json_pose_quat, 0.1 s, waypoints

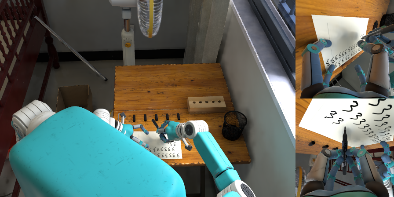R 450 100 721, 1 72 -69, -71 49 51, 11, tips 0 -12 122, 13 0 122, 0 12 121, -12 0 122. L 365 146 700, 45 -56 -70, 86 6 51, 80, tips 0 47 123, 48 0 123, 0 -47 123, -47 0 123. Base. Camera -204 -346 1773, 53 43 -73, 62 -78 0
{"right": {"position": [0.450, 0.100, 0.721], "rotation": [0.154, -0.350, 0.850, 0.361], "gripper": 0.011, "thumb": [0.000, -0.012, 0.122], "index": [0.013, 0.000, 0.122], "middle": [0.000, 0.012, 0.121], "ring": [-0.012, 0.000, 0.122]}, "left": {"position": [0.365, 0.146, 0.700], "rotation": [0.387, 0.686, 0.616, -0.020], "gripper": 0.080, "thumb": [0.000, 0.047, 0.123], "index": [0.048, 0.000, 0.123], "middle": [0.000, -0.047, 0.123], "ring": [-0.047, 0.000, 0.123]}, "base": [0.000, 0.000, 0.000]}

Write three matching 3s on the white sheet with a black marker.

{"right": {"position": [0.450, 0.100, 0.715], "rotation": [0.154, -0.348, 0.851, 0.361], "gripper": 0.000, "thumb": [0.000, 0.009, 0.108], "index": [-0.017, -0.002, 0.099], "middle": [0.001, -0.019, 0.096], "ring": [0.017, -0.002, 0.100]}, "left": {"position": [0.363, 0.146, 0.695], "rotation": [0.388, 0.682, 0.620, -0.020], "gripper": 0.091, "index": [0.052, 0.000, 0.124], "middle": [0.000, -0.058, 0.122]}, "base": [0.000, 0.000, 0.001]}
